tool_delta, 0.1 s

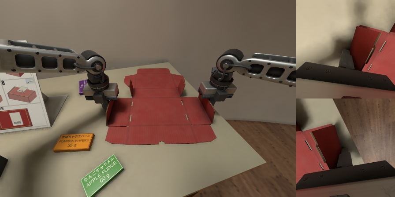R 255 365 349, 1 100 0, 100 -1 2, 0. L -170 365 338, -1 100 0, 100 1 2, 0. Base. Head -10 42. Camera 377, 0 67 74, 100 0 0

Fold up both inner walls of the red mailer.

R500496495501500500501 L500504495499500500501 B500500500
